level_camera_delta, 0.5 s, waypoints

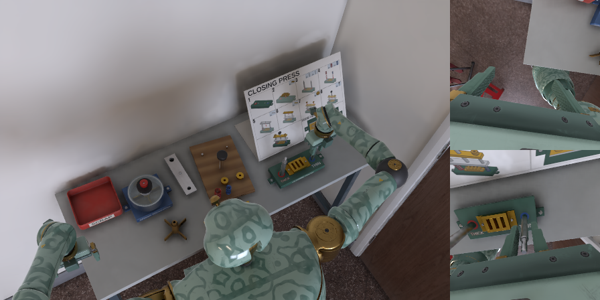R 386 1469 929, 0 100 0, 85 0 53, 24. L -380 1328 436, 0 100 0, 91 0 42, 110. Base. Camera 1559, 3 85 53, 100 -3 0

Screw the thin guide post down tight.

R499500500500376500500 L500500500 B500500500
